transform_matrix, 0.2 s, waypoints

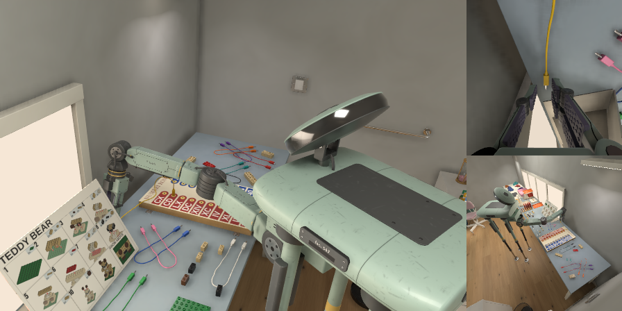R 854 289 844, -9 25 -96, -94 -34 1, 26. Base. Camera -331 706 1749, 67 -57 -47, -62 -79 7
matrix: 0.324 -0.941 -0.094 0.854 -0.909 -0.337 0.246 0.289 -0.263 0.005 -0.965 0.844; gripper: 0.026
base: 0.000 0.000 0.000

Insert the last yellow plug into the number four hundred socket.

matrix: 0.325 -0.941 -0.092 0.854 -0.909 -0.337 0.244 0.288 -0.261 0.004 -0.965 0.843
